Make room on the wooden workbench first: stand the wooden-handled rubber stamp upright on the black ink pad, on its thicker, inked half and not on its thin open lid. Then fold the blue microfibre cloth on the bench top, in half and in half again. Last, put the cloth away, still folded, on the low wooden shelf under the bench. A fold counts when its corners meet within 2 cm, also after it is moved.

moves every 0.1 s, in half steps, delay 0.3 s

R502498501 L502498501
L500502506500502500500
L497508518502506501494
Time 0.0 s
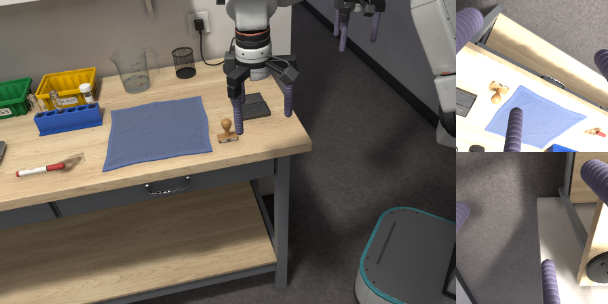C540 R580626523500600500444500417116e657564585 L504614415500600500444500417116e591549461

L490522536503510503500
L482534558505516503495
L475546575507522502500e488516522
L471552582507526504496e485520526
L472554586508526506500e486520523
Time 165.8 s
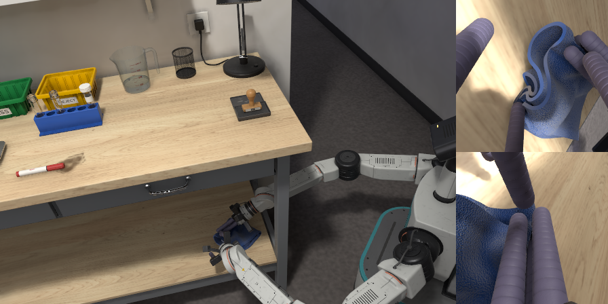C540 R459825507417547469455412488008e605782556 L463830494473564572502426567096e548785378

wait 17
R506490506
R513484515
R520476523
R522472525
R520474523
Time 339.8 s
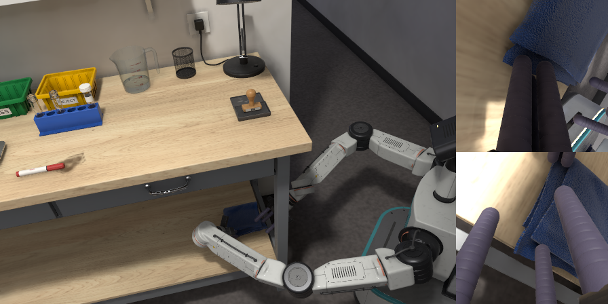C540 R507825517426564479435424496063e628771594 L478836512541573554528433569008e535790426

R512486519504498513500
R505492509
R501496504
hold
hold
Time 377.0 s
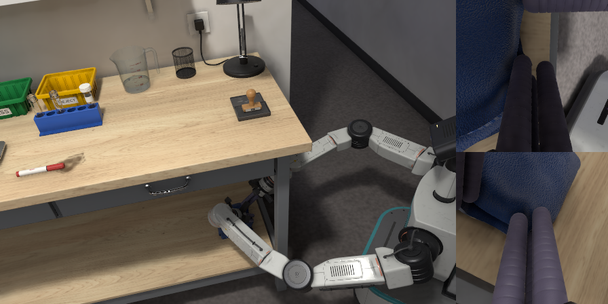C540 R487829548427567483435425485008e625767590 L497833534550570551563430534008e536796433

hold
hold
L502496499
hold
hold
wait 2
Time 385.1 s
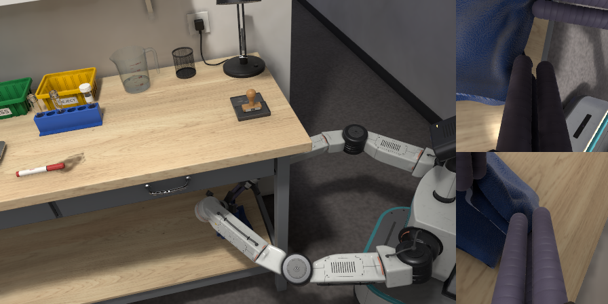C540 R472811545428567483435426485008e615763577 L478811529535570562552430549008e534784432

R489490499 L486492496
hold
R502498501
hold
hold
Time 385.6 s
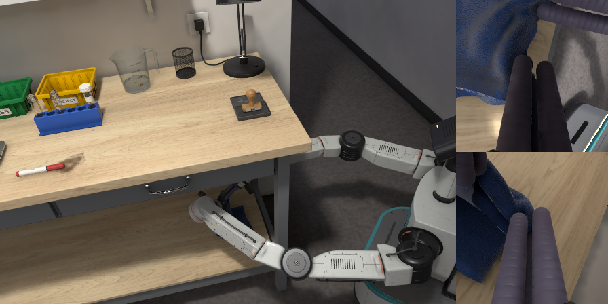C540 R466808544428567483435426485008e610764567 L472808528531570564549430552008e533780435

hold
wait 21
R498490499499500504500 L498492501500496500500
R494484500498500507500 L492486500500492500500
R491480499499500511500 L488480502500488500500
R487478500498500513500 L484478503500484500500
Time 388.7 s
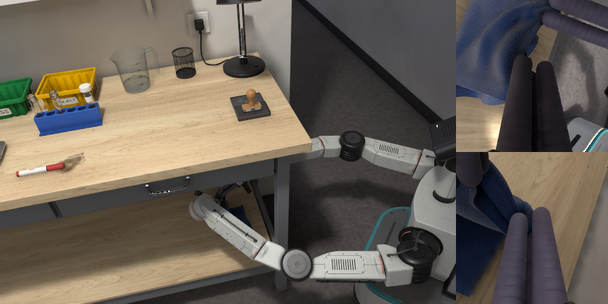C540 R462803544421558481444419487008e610765569 L467803528522570568542430558008e533778432

R489490499497500511500 L484490501500488500500
hold
R500494500 L500496500501498502500
R502496499501500502500
hold
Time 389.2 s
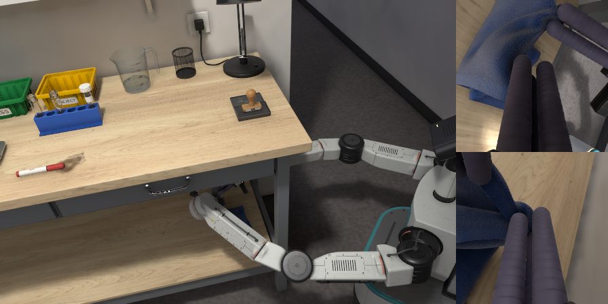C540 R457800544414547480454412489008e610769569 L462800529513570570533430563008e533778431

hold
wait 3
R504498499
hold
hold
hold
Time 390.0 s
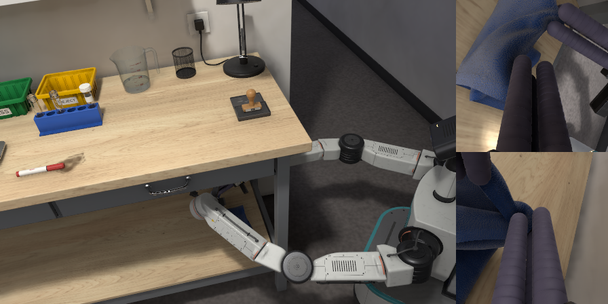C540 R457800544414547480455412489008e610769569 L462800529512570570533430563008e533778430

R502496499
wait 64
L492502502500494500500
R502498499 L483508505500486500500
R500500500 L475516508500480500500
R499500498 L469518509500476500500
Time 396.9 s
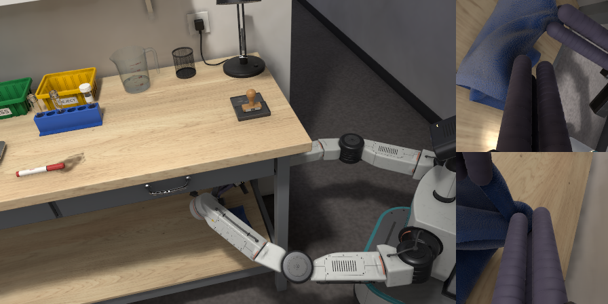C540 R457800544414547480455412489008e610769569 L461800529512570571533430564008e533778430

R499500498 L467518510500474500500
R500500500 L469518507501474502500
L473516506501478502500
R500498500 L480510504501482502526
L490504501
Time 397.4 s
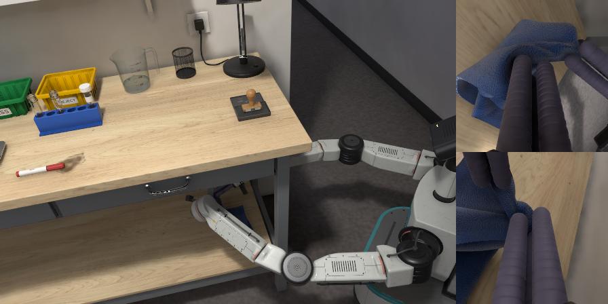C540 R457801543414547480455412489008e609770568 L454806531498570571519430569008e533779430

hold
hold
L502496501500500500500
L502488493
L504478484
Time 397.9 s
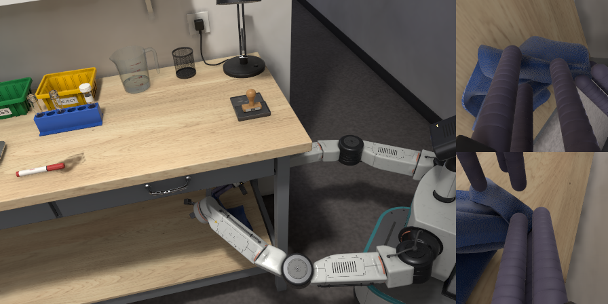C540 R456801543414547480455412489008e609770567 L450808532490570571512430570034e533780428

L505468475e500500485
L506464473
L505468475
L505472482
L503484489
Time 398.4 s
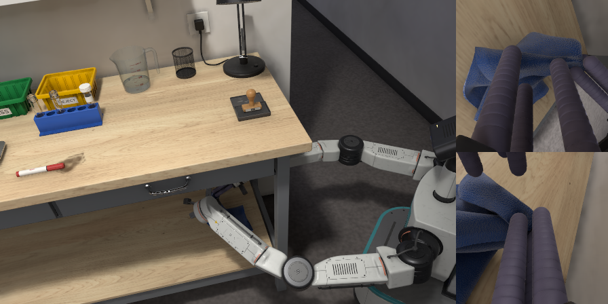C540 R456801543414547480455412489008e609770567 L450803528490570571512430570034e533780425

hold
hold
L502498501
hold
L502498499
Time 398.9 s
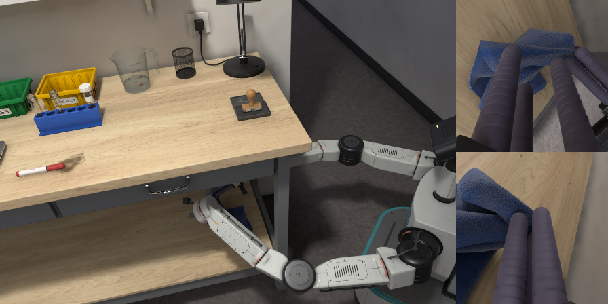C540 R456801543414547480455412489008e609770567 L451799525490570571512430570034e533778422

L502500493501498496500
L505502484501498491504
L512508469504498486500
L517514461505496484506
L526522463506494486500
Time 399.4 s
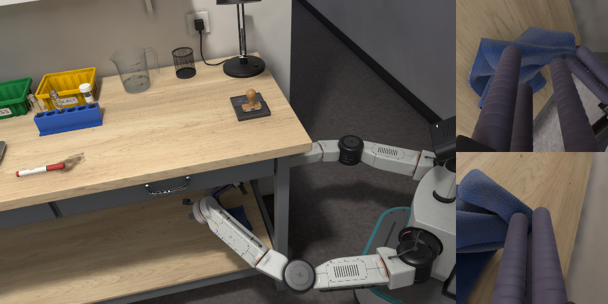C540 R456801543414547480455412489008e609770567 L451800524491570571510430570034e533778422

L536526472507494489500
L540528481508494493500e513536446
L543526489508496498500
L544526493506496498500
L542524493506496500503
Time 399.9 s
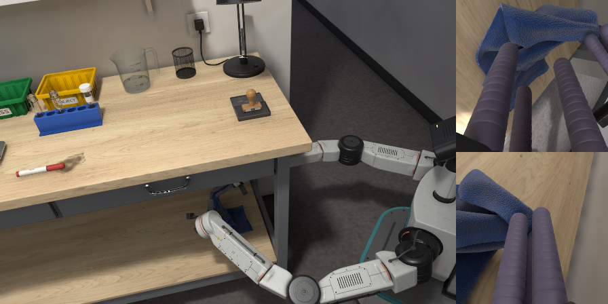C540 R456801543414547480455412489008e609770567 L457806515496566575498425566041e535782409

L536520495506498500500
L524512497504498499500
L514504498
hold
hold
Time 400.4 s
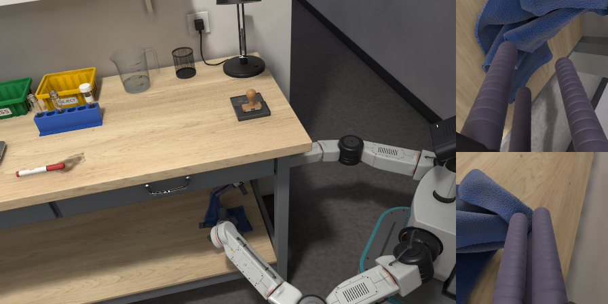C540 R456801543414547480455412489008e609770567 L468813513493562578495421562044e540788395

hold
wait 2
R511498501499500498500
R518498503
R523496508501500496500
R526498504502498493500
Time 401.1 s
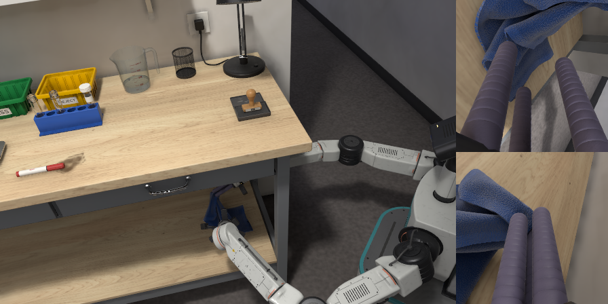C540 R456801543414547480454412489008e609770567 L469813513493562578494421561044e541789393

R529498506
R526498504501500496500
R523498506501500496500
R520498502501500496500
R513498502
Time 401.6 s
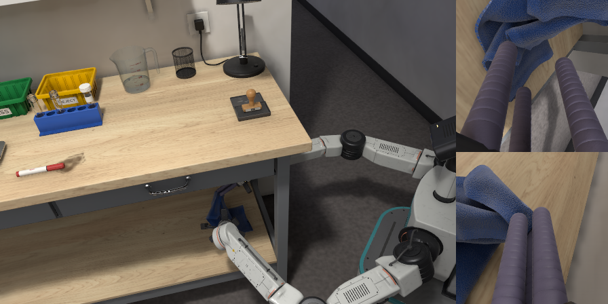C540 R462801544416550480451414488008e613767574 L469813513493562578494421561044e541789393

hold
hold
hold
hold
L500502506505500503500
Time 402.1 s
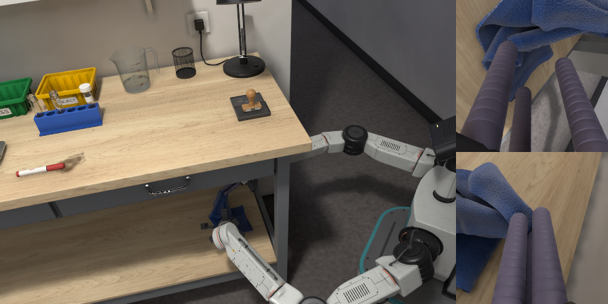C540 R466801545417553481449415488008e615765577 L469813513493562578494421561044e541789393

L499506511509498503494
L498516521516498505500
L497522530521498508491
L497526532521498508500
L497522530519498507500e502524508
L497522530511498503500e496512516
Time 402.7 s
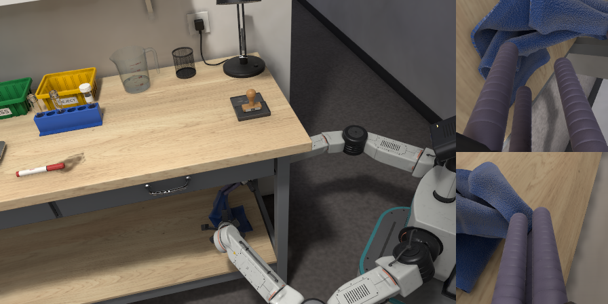C540 R466801545417553480449415488008e615765577 L468815515491556582496417556038e542791393

R502498501 L497520530e494508523
L497520524
L496520514501500502500
L499520509
L500518508
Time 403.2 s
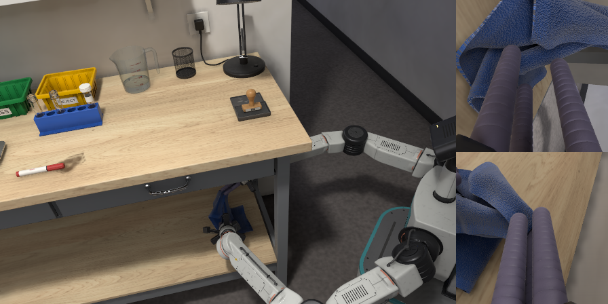C540 R466801545417553481449415488008e615765577 L467823524488544589498410544035e542797395

R502496499 L500516506
L499514504
L501508504
hold
hold
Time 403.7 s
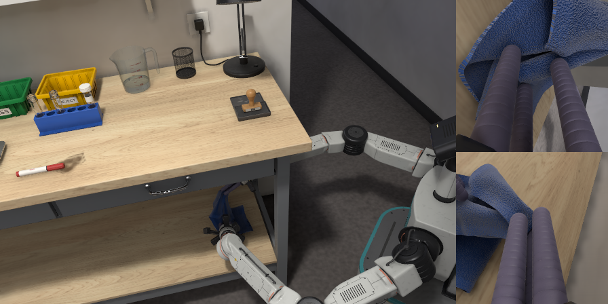C540 R466802545417553480449415488008e615765578 L466829527488544589499410544035e542799399

hold
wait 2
L500496500501498496500
L500494500504498493500
L500490500508498485500
L498488501510496478500
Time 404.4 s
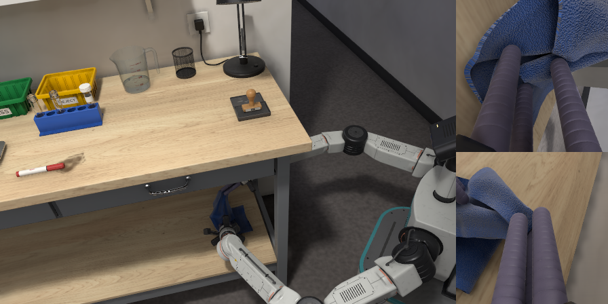C540 R466802545417553480449415488008e615765577 L466830527488544589499410544035e542800399

L496484501513494473500
L498484501514494471500
L496486501513492473500
L497488503512488478497
L496494507510478486500
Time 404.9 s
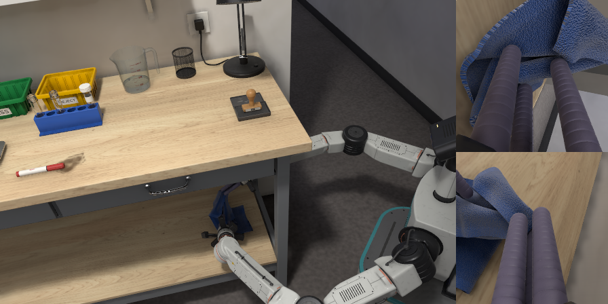C540 R466802545417553480449415488008e615765577 L466828527492538592479409535035e541801400

L495500510507470496500
L499506509501474510500
L500506506496484520500e504500486
L502508506492490523500
L504508505492496523500
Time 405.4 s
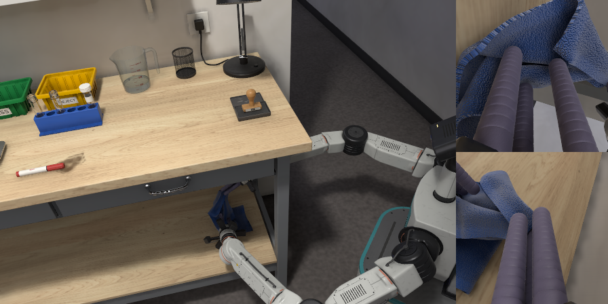C540 R466802545417553480449415488008e615765577 L464827529479531593462410521032e543801397

L503504503493498519500
L502504501495498512500
L502498499
hold
hold
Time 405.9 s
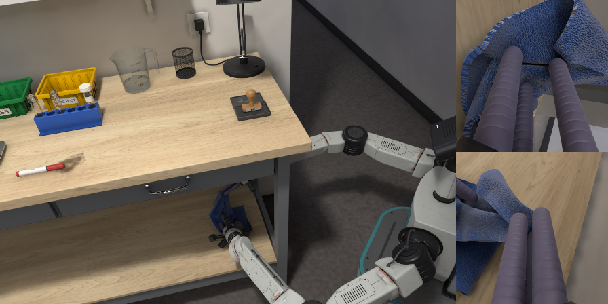C540 R466802545417553480449415488008e615765577 L465829530467531589479406525032e543799394

hold
hold
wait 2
L502498501497500509500
L504500501494502514508
L507498502494502514500
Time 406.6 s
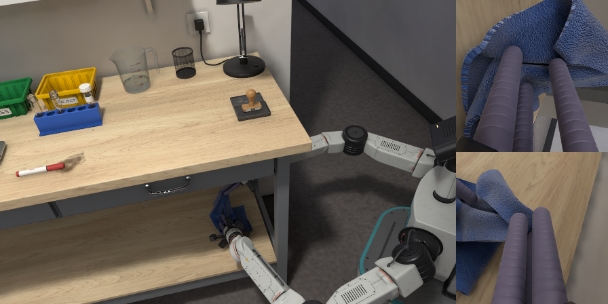C540 R466802545417553480449415488008e615765577 L465829530467531589480405525032e543799394

L507496504495502512515
L507494504496502507500
L509496503497502505507
L507494504
L507496504500502500500
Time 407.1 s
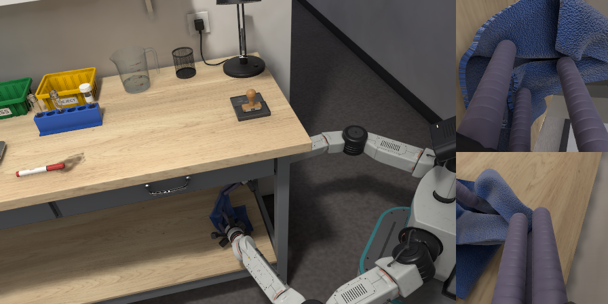C540 R466802545417553480449415488008e615765577 L466829531465531588490405529047e543797394

L505496503
hold
hold
hold
hold
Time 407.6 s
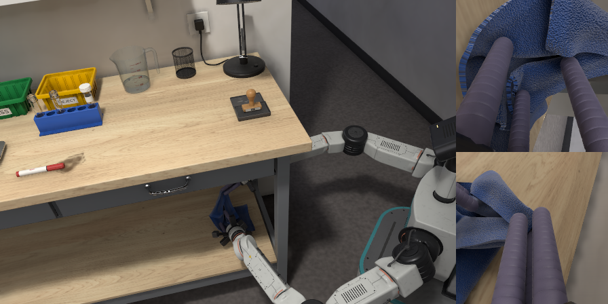C540 R466802545417553480449415488008e615765577 L467829531466531589492405530054e543797393

L502494501497500503500
L502488501494500506500
L502484501488498510500
L504482501485496511500
L507482504486494508490
L511492509489490497490e495498512
L512502513492488486477
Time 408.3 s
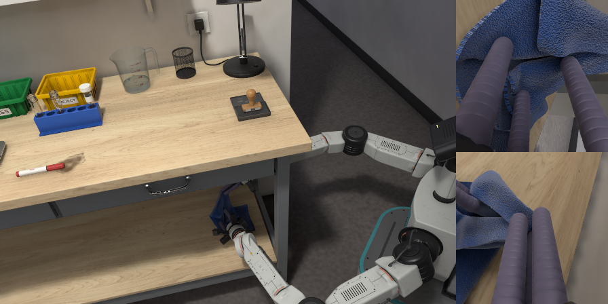C540 R466802545417553481449415488008e615765577 L467827532464534587496406535054e541792393

R502500501 L509510510493496483500
R503502503499500498500 L504512507498506486500
R505504503 L502514506500510487500
R505506503 L501516504500512487500e498518515
R505506503502500499500 L499512504501510489500
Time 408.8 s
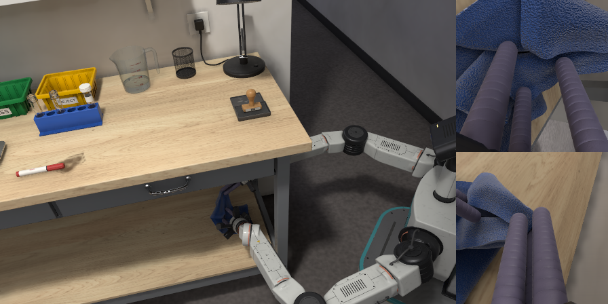C540 R466802545417553480449415488008e615765578 L470827534460544581489411544044e540788396

R503504503 L501510502501508491500
L501502502
hold
hold
hold
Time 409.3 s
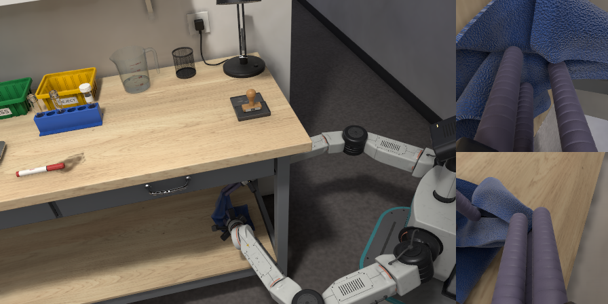C540 R467804546418554481447416487008e615765578 L470831535473547584484412544031e539791399

L500500500500502500500
L500500500501502498503
L500502500503500495500
L500504500502500493497
L502504501498500494500
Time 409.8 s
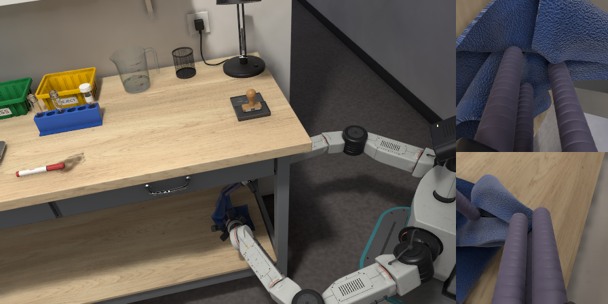C540 R467804546418554481447416487008e615765578 L470831535474547584484412544031e539792399

L504504501498500499490
L506504500496500499500
L506502500496500499494
L507502502496500499500
L506502500496500499495
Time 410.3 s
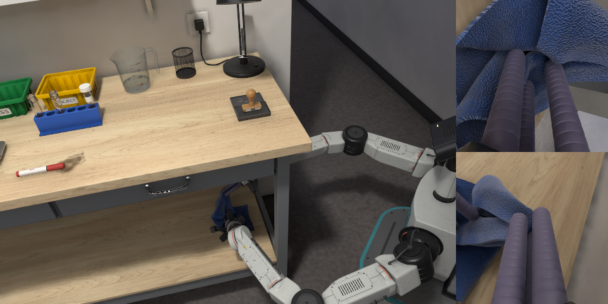C540 R467804546418554481447416487008e615765578 L470832535476547585480412543024e539792400

L508500500496502499500
L506500500496500499493
L506502500496500499493
L504500501496500499495
L504500501498500499495
